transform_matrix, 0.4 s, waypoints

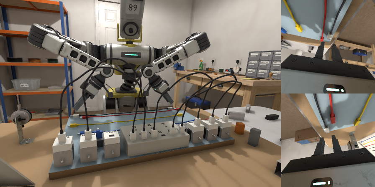R 319 -283 74, 5 -64 -77, 100 7 0, 25. L 287 182 73, -4 64 -77, -100 -7 0, 25. Base. Camera 1002 -168 285, -94 25 -22, 25 97 3
right matrix: -0.052 0.998 0.045 0.319 0.766 0.069 -0.640 -0.283 -0.641 0.001 -0.767 0.074; gripper: 0.025
left matrix: 0.056 -0.997 -0.043 0.287 -0.763 -0.071 0.642 0.182 -0.643 -0.003 -0.766 0.073; gripper: 0.025
base: 0.000 0.000 0.000

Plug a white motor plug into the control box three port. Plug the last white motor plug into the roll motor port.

right matrix: -0.051 0.998 0.046 0.319 0.766 0.069 -0.639 -0.283 -0.641 0.002 -0.768 0.038
left matrix: 0.057 -0.997 -0.044 0.286 -0.763 -0.071 0.642 0.181 -0.644 -0.003 -0.765 0.038
